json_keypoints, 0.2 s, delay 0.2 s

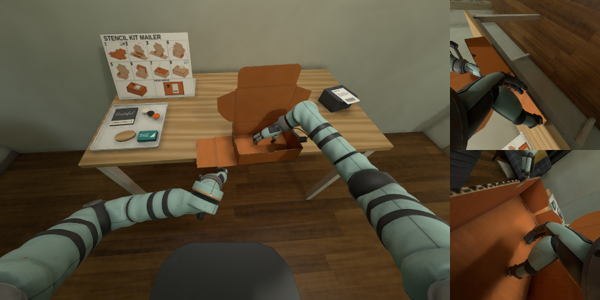R 575 -173 794, 20 3 -98, -10 99 1, 60, tips 11 2 104, 15 75 104, 4 75 105. L 411 54 809, 59 51 -62, -43 86 29, 59, tips 13 -3 104, 18 -75 106, 4 -75 105. Base. Head 0 46. Camera 143 0 1337, 58 0 -81, 0 -100 0
{"right": {"points": [551.9, -176.6, 911.9, 579.6, -213.4, 794.0, 571.2, -133.5, 794.5], "thumb": [11.2, 2.2, 104.2], "index": [15.1, 75.4, 104.3], "middle": [3.6, 74.9, 105.2]}, "left": {"points": [340.0, -7.0, 883.9, 394.3, 87.8, 820.3, 428.4, 20.1, 797.7], "thumb": [12.5, -3.5, 104.2], "index": [17.8, -75.0, 105.6], "middle": [3.6, -75.4, 105.4]}, "base": [0.0, 0.0, 0.000], "head": [-0.001, 0.802]}

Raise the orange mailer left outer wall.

{"right": {"points": [553.0, -176.3, 894.8, 579.9, -215.0, 777.7, 571.7, -137.1, 776.3], "thumb": [12.3, 4.0, 105.0], "index": [18.1, 74.5, 105.3], "middle": [3.6, 74.2, 105.2]}, "left": {"points": [352.7, -17.1, 851.3, 406.1, 78.4, 788.0, 441.1, 10.5, 765.2], "thumb": [12.6, -3.1, 104.2], "index": [17.8, -75.2, 105.5], "middle": [3.7, -75.6, 105.4]}, "base": [-0.1, 0.0, 0.000]}
